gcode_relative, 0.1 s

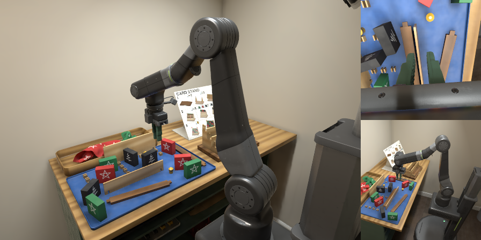R 517 35 188, 0 -1 -100, -100 2 0, 18. Base. Camera -268 495 618, 75 -56 -36, -60 -80 -2

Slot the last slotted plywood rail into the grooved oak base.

G91 G1 X2.8 Y26.1 Z-2.5 A-0.2 B0.0 C0.7 S17.9
